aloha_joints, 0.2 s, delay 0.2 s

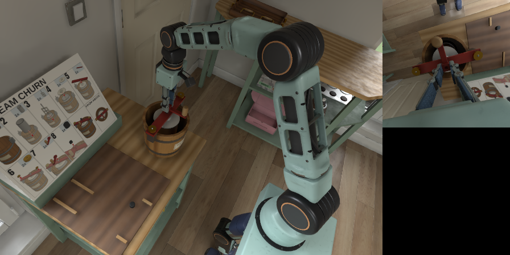R joints 22 32 2 90 -1 59 -21, 528 -193 1050, -1 0 -100, -1 100 0, 21. Torso joints 427. Base. Camera 239 382 1749, 19 -59 -78, -86 -48 16
[0.387, 0.566, 0.027, 1.565, -0.022, 1.021, -0.366, 0.15, 0.427, 0.000, 0.000, 0.000]

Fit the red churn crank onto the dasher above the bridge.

[0.386, 0.579, 0.027, 1.575, -0.022, 0.999, -0.365, 0.07, 0.427, 0.000, 0.000, 0.000]
